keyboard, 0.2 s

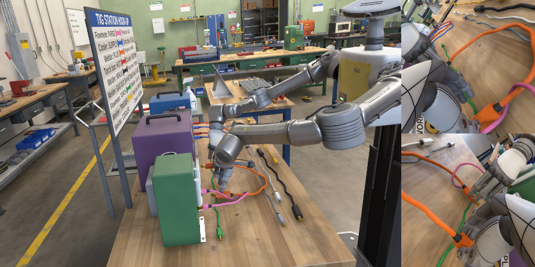R 10 578 1121, -26 97 0, 4 1 -100, 20, tips 16 32 134, 25 67 135, 7 69 135, -11 47 60. L 31 591 957, -24 97 2, -8 0 -100, 38, tips 14 -24 134, 26 -78 135, 6 -77 135, -11 -43 71. Base. Camera 650, -3 36 93, 100 9 0

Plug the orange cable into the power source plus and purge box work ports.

R> x15 L> d2 f11 s3
